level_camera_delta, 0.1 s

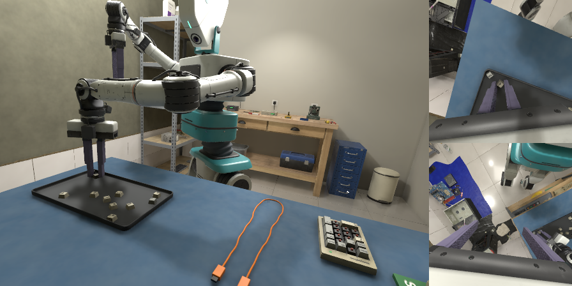R -416 -9 986, 0 100 0, 51 0 -86, 128. L -358 294 659, 0 100 0, 99 0 11, 21. Camera 316, 2 25 97, 100 -8 0

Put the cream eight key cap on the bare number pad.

R500500500 L500495500500500500480
